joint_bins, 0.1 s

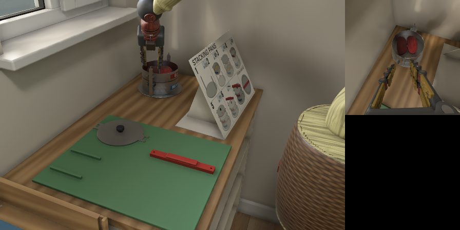R joints -3 17 48 61 137 -45 91, 760 -95 182, 29 -47 -83, -86 -51 -1, 44. Torso joints 224. Base. Camera 119 877 626, 42 -75 -51, -87 -50 2

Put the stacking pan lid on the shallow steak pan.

121 130 129 128 127 125 137 85 128 128 128 128
